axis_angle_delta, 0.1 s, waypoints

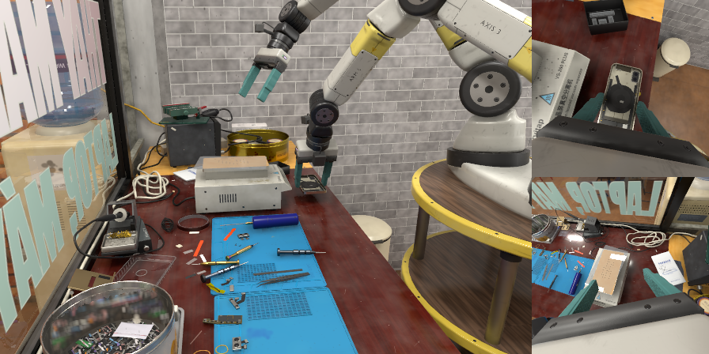R 587 -511 1046, 52 24 -82, 42 -91 0, 96. L 427 -414 798, 0 -40 -92, -100 0 0, 70. Camera 718 689 1221, -13 -93 -34, -99 14 -1

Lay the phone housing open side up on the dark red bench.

right position: 0.0 0.0 0.0; rotation: 0.79 0.60 0.15 0.9
left position: 0.1 -0.6 -1.5; rotation: -0.95 -0.06 0.31 0.4; gripper: 6.5
